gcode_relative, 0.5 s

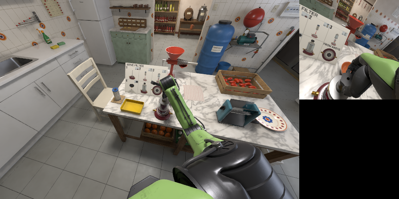R 549 -371 1037, 7 5 -100, 59 -81 0, 35, tips 16 22 124, 24 73 125, 6 72 125, -10 41 59. Base. Camera 122 -35 1566, 61 -30 -74, -44 -90 0

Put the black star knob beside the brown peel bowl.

G91 G1 X-0.3 Y-0.1 Z26.9 A0.2 B0.0 C-0.9 S19.8
M100 (thumb) -0.7 2.3 -0.8
M100 (index) -0.1 -1.0 0.1
M100 (ring) 0.0 1.5 -1.9
